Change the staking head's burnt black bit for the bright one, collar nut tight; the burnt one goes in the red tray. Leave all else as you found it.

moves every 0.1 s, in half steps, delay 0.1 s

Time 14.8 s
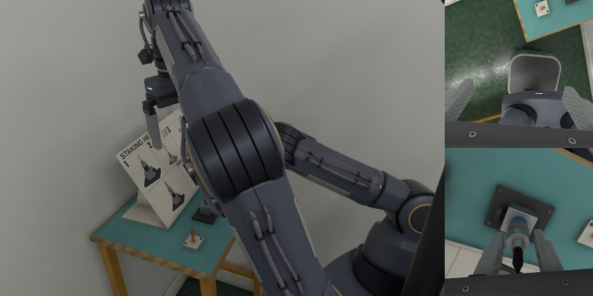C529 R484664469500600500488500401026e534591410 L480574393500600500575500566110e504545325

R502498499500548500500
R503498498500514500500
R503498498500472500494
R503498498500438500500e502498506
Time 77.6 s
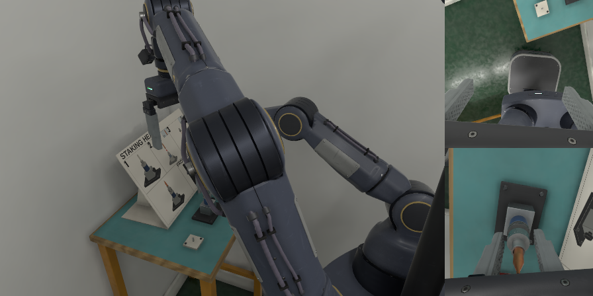C529 R483664469500600500400500496036e548582431 L480574393500600500575500566110e504545325

R502498499500422500500
R502498499501452502500
R502498499499486503500
R502498499498528501500
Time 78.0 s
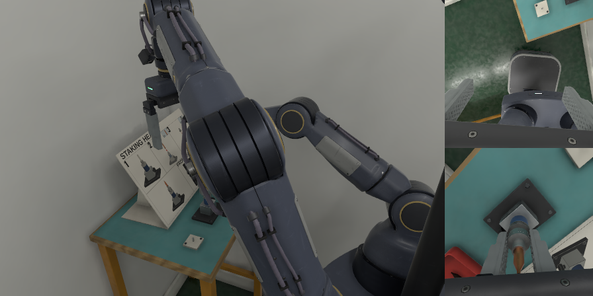C529 R484664469500600500413500450025e549582433 L480574393500600500575500566110e504545325

R502500499500564500494
R502500499501590502500
R502500499500604500500
R502500499500610500500e482504478
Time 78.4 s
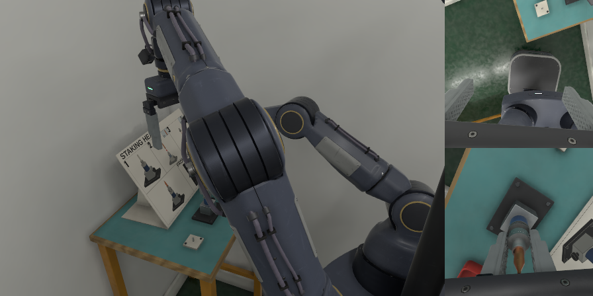C529 R484664469500600500400500499025e548582430 L480574393500600500575500566110e504545325

R500500500500610500500
R500500500500612500500
R500500500500614500500
R500500500502612499500
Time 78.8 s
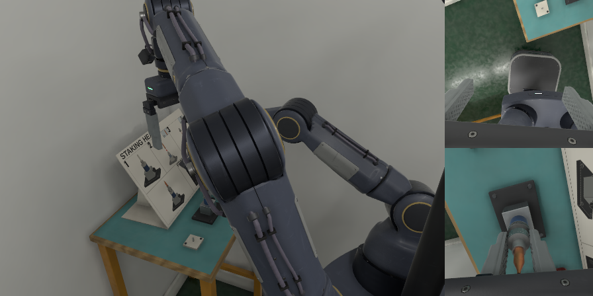C529 R484664469500600499432500574025e545582426 L480574393500600500575500566110e504545325

R500498500502610499500
R500498500501612502500
R500498500501612502500e485506479
R500498500501614502500
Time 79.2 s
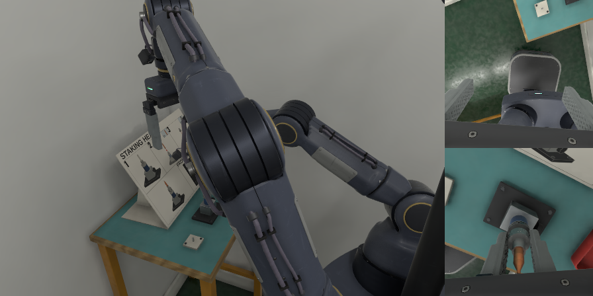C529 R484664469500600500509500600025e543583422 L480574393500600500575500566110e504545325

R500498500500612500500
R500498500500610500500
R500498500503612501500
R500498500503612501500
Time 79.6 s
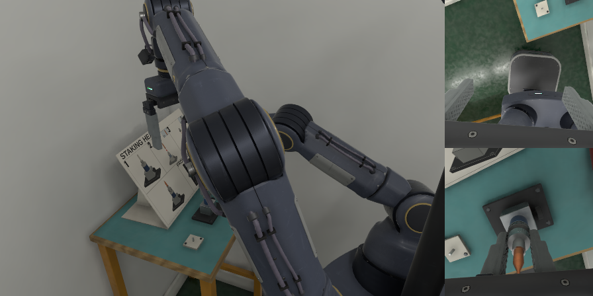C529 R484664469500600499580500560025e540584419 L480574393500600500575500566110e504545325

R500498500500612500500
R500498500500612500500e484518484
R500498500500612500500
R501498502502614499500
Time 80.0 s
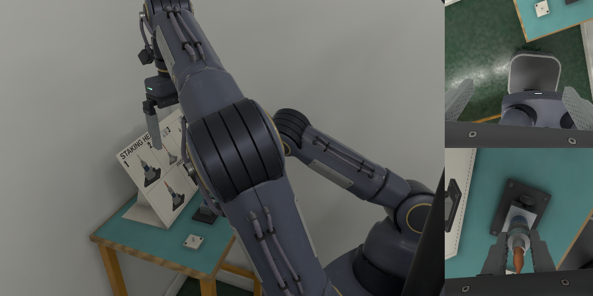C529 R484664469500600499598500482025e538587415 L480574393500600500575500566110e504545325

R501498502502614499500
R501498502502612499500
R501498502501614502500
R501498502501614502500e488514486
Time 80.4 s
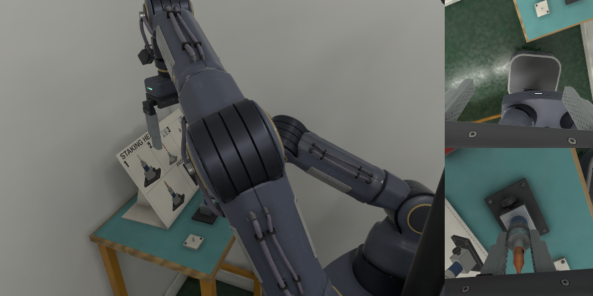C529 R484664469500600500552500415025e536588413 L480574393500600500575500566110e504545325

R500498500500608500500
R502498499502596499500
R502498499502580499500
R502498499500548500500
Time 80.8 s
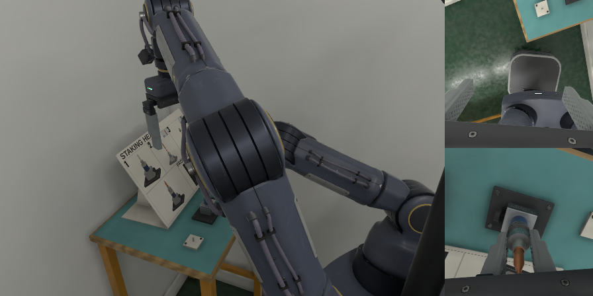C529 R484664469500600500479500402025e534591411 L480574393500600500575500566110e504545325

R502498499501516502500
hold
hold
R502498499500498500511
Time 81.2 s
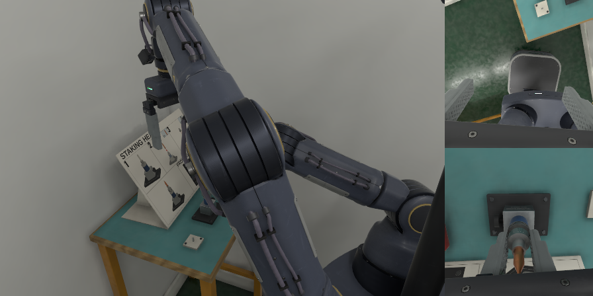C529 R484665469500600500465500406025e534591410 L480574393500600500575500566110e504545325

R502498499500490500500
R502498499500464500500
R502498499500434500500
R503498501500412500500e503498508
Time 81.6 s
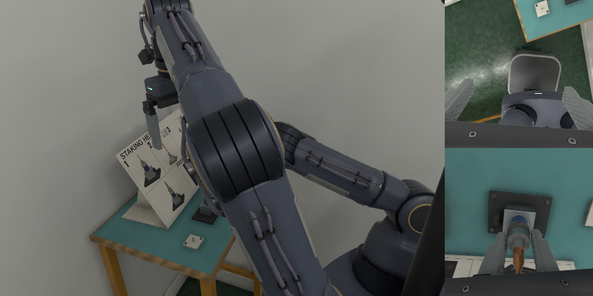C529 R483664469500600500491500400036e535590411 L480574393500600500575500566110e504545325

R503498501500396500500
R503500501500388500500
R503498501500388500500
R502498499500390500500
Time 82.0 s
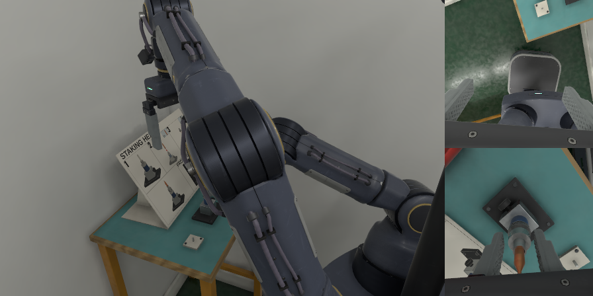C529 R483665469500600500565500424036e536588413 L480574393500600500575500566110e504545325

R502498499500390500500
R503498501500390500500e508494512
R504498499500390500500
R503500498500388500500
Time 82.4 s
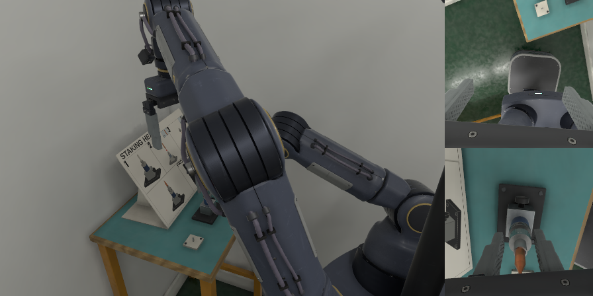C529 R483665469500600500600500496036e538586416 L480574393500600500575500566110e504544325

R502498499500386500500
R502498499500390500500
R502498499500390500500e509498516
R503498501500390500500
